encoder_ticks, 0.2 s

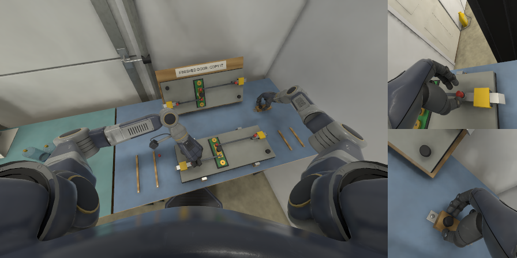R joints 45 65 -84 27 101 -41 -48, 646 -431 34, 0 0 -100, 97 26 0, 34, tips 15 22 124, 24 71 125, 7 71 126, -10 40 66, -21 40 59. L joints 37 55 -99 99 94 -74 -76, 274 11 98, -7 -6 -100, 70 70 -9, 22, tips 15 -29 125, 24 -65 125, 7 -65 125, -10 -40 66, -21 -39 59. Torso joints 697. Base. Head 0 60. Camera 101 -1 691, 50 0 -87, 0 -100 0
2556,2786,1087,2357,3198,1584,1507,34,15,22,124,24,71,125,7,71,126,-10,40,66,-21,40,59,2468,2669,916,3170,3121,1202,1180,22,15,-29,125,24,-65,125,7,-65,125,-10,-40,66,-21,-39,59,697,0,0,2048,2049,2732

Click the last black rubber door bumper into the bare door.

2556,2786,1087,2358,3198,1584,1508,25,15,27,124,24,67,125,7,66,126,-10,40,65,-21,40,59,2468,2669,916,3170,3121,1202,1181,22,15,-29,125,25,-66,125,7,-66,125,-10,-40,66,-22,-39,59,697,0,0,2048,2049,2730
